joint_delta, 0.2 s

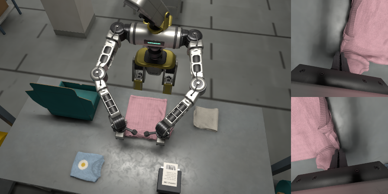R joints 74 15 -90 52 82 -81 -52, 549 -123 25, -7 0 -100, 100 0 -7, 2. L joints 78 12 -100 50 92 -76 -52, 549 107 25, -7 0 -100, -100 1 7, 3. Torso joints 427. Base. Camera 1004 83 1207, -53 -8 -84, -15 99 0

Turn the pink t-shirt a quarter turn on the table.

R500512499522491512512506 L505508490522496516515506 B500500500
